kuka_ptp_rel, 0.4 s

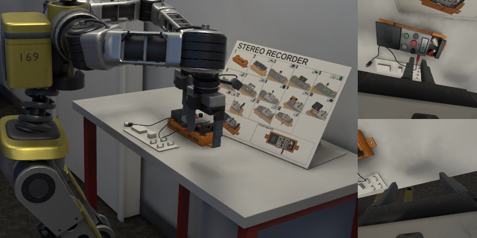R joints 102 55 -113 125 -92 76 -122, 351 -200 98, 0 0 -100, 21 -98 0, 110. L joints 93 15 -102 100 -89 80 -81, 388 7 90, -1 3 -100, 25 -97 -3, 18. Torso joints 392. Base. Camera -181 -1461 615, 32 89 -33, 94 -33 4

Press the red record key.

R: PTP_REL {A1 0.03, A2 0.03, A3 0.00, A4 0.07, A5 -0.01, A6 0.01, A7 0.04}
R: GRIP(110.0)
L: PTP_REL {A1 0.95, A2 -1.84, A3 -1.46, A4 -8.35, A5 2.32, A6 5.81, A7 -6.88}
L: GRIP(0.0)
